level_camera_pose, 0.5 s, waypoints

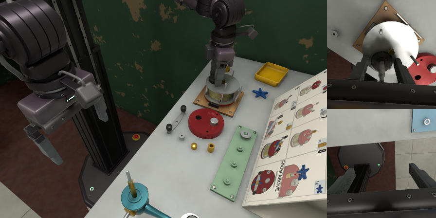R -172 311 251, 0 100 0, -51 0 -86, 110. L 164 403 560, 0 100 0, 7 0 -100, 52. Base. Camera 489, -2 70 72, 100 3 0
R457578313500600500449500414110 L541601390500600500507500400052 B500500500

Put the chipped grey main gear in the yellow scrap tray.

L541601390500600500507500400032
